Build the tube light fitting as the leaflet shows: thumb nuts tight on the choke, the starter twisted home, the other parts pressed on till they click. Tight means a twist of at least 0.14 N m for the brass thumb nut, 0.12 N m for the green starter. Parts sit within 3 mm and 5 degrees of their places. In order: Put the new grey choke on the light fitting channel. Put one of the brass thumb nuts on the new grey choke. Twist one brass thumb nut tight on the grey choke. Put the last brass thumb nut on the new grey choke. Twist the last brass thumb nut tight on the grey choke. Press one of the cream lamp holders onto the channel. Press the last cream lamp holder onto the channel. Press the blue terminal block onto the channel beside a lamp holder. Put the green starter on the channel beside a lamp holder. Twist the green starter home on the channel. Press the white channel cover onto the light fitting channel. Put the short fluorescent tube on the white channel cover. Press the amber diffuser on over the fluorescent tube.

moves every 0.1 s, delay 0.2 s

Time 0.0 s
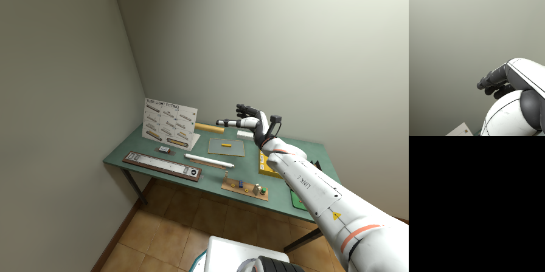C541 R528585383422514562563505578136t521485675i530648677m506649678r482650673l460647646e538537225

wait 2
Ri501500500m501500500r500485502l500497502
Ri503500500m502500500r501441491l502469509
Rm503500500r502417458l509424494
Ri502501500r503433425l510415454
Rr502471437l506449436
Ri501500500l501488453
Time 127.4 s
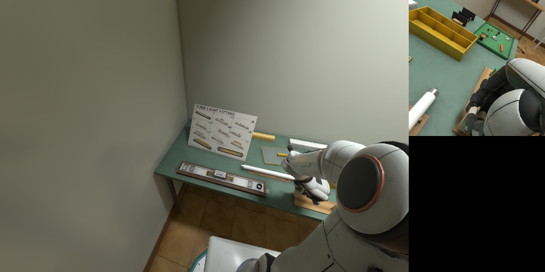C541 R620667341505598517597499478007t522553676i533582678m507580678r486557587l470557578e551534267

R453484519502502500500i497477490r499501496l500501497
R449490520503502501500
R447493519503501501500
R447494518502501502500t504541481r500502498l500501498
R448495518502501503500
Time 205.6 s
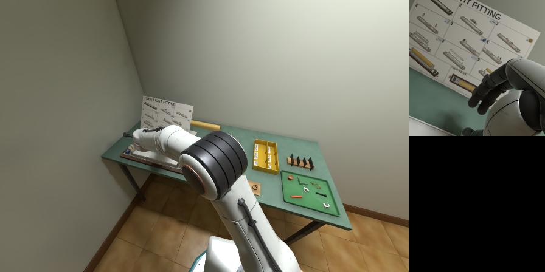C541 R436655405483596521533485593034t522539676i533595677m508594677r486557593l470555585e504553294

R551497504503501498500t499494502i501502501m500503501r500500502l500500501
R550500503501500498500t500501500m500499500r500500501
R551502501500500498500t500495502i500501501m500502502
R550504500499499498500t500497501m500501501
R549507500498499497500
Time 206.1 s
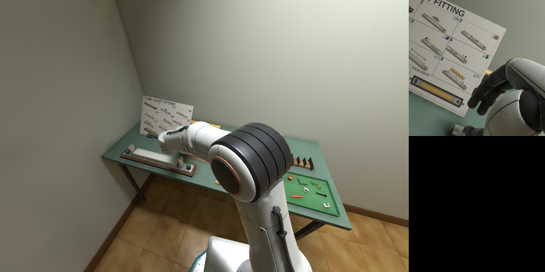C541 R464654407484595528534479592030t521542676i534594678m509592677r486557593l470556584e517544289

R550510499497499498500m500501500
R548512497496498498500
R544516497496498498500
R535521497496498499500
R522521498496499499500
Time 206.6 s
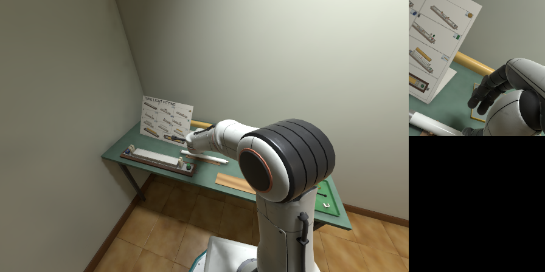C541 R491660407487597522530483594034t521539677i533594678m509594678r486557593l470556584e528540287

R510515499
R503509499
hold
hold
hold
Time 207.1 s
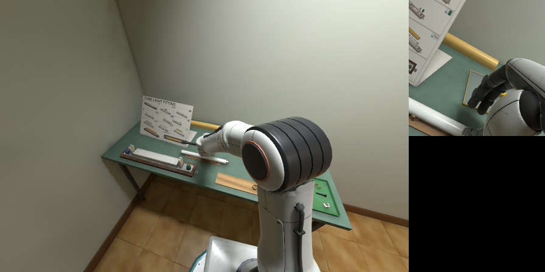C541 R498669406487598517528487595034t521539677i533594678m509594678r486557593l470556584e530542290

R500507496
R499515494
R499518494501500500500
R499516497
R500515498
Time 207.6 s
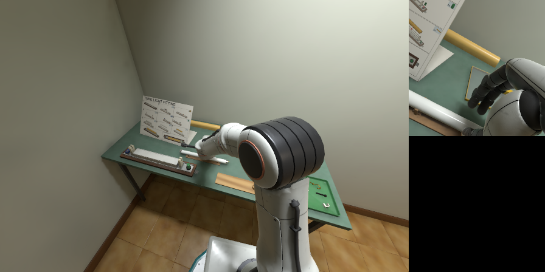C541 R498673405488598518529486595034t521539677i533594678m509594678r486557593l470556584e529543292

R501512499
R501506499
hold
hold
Rt500504500i500497500m500497500
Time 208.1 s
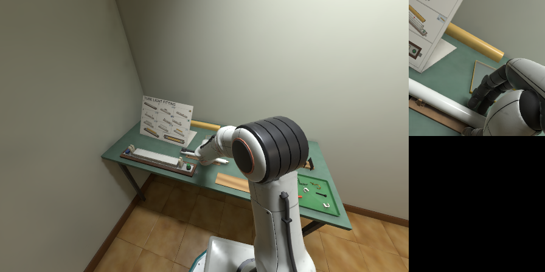C541 R498679404488598518529486595034t521539677i533594678m509594678r486557593l470556584e527545296

Rt500509500i500491500m500491500
Rt500505499i500498499m500498499
Rt502518495i499491498m500492497r500500498l501500498
Rt503532488i498486495m499486493r500500496l501501496
Rt505541482i497479492m499479490r500500496
Rm499480491r500500496l501501496
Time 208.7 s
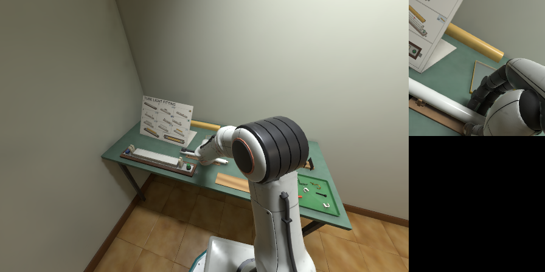C541 R498679404488598518529486595019t522548676i533588678m509589677r486557591l470556582e527545296

R501494499i497479492m499479491r500500496l501501497
R499487499t504539483r499500496l500501497
R491475499502500501500r499501496l500500497
R480467498504501501500r500501496l500501497
R469467498505501500500
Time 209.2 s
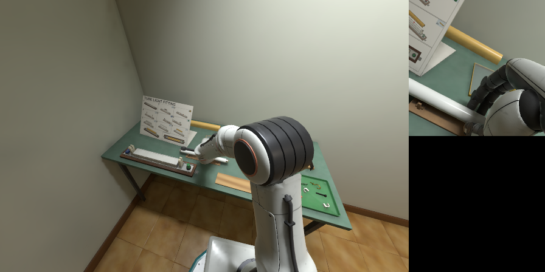C541 R496674404487597520529485595018t522549676i533588677m509588677r486557585l470557577e528543292

R460470498505501501500r500501497l500501497
R456473497504501501500
R454474497503501502500r499502498l500501498
R454477496502501502500
R453480496501501502500
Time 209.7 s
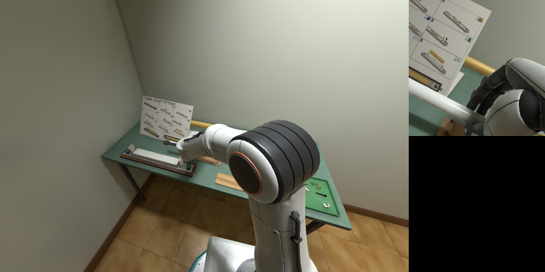C541 R477659404486595528531478592018t522549676i534588677m509588677r486559581l469559573e524541287

R451483495500500502500r500502499
R451486494499499502500
R450488493498499501500
R450491493497499500500
R450495493496498500500
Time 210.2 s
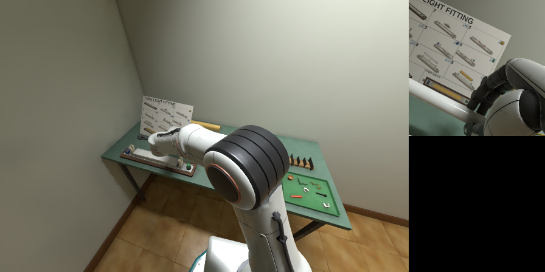C541 R450650402484595528533478592018t522549676i534588677m509588677r486561580l469559572e515544286

R452499494495498499500
R461508495495498498500
R471516496496498498500
R487517498
R497512498
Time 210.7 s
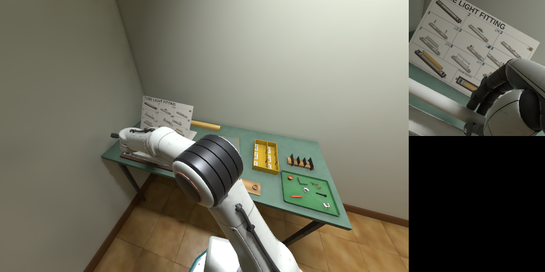C541 R425651398487597519530485594018t522549676i534588677m509588677r486561579l469559572e502553291

R502505499
hold
hold
hold
R501501500499500498500
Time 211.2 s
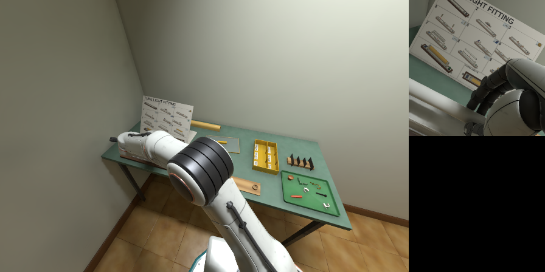C541 R423656398487597519530486594018t522549676i534588677m509588677r486561579l469559572e498556292

R500503500499500497500
R500504499
R500503499500500499500
R500502499
R498501500
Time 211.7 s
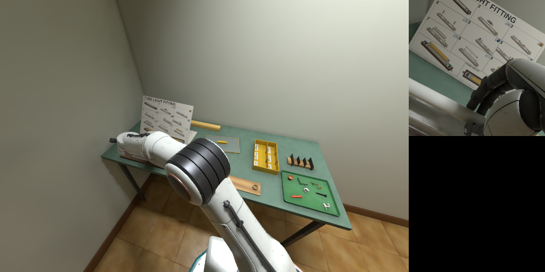C541 R423658398490598518529486595018t522549676i534588677m509588677r486561579l469559572e497557293

R499502500501500502500
R501503499501500503500
R502503499501500503500
R502504499
R502507499500500501500
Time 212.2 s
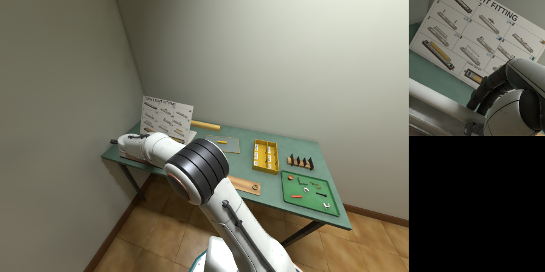C541 R422660398488598518530486594018t522549676i534588677m509588677r486561579l469559572e497558294

R502508499500500501500
R502508499
R501507499
R501504499
hold
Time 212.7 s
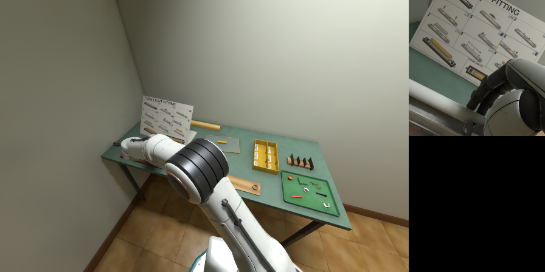C541 R423665398486597519530486594018t521549676i534588677m509588677r486561579l469559572e497558294

hold
R501502499
R500505499
R501508499
R501511499
R501514499
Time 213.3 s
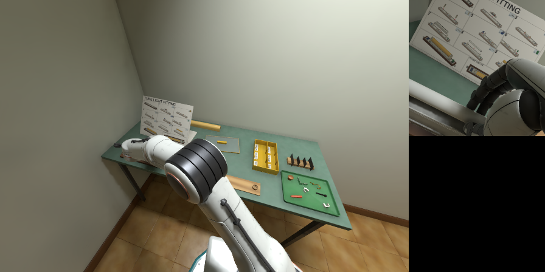C541 R423666399486597519530486594018t521549675i534588677m509588677r486561579l469559572e496559295

R501517499t505540482i497480493m499480491
R501518499
hold
hold
R501511499
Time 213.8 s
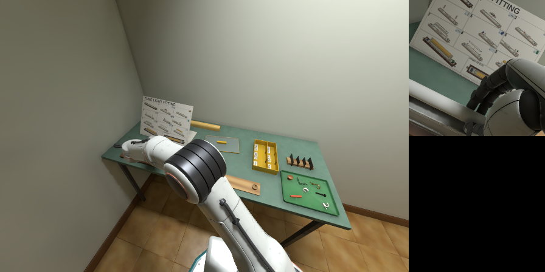C541 R422666399485597520530485594018t522549675i534588677m510588677r486561579l469559572e495560296

R501506499
R501500499
R501495499
R501495499
hold
R500495499
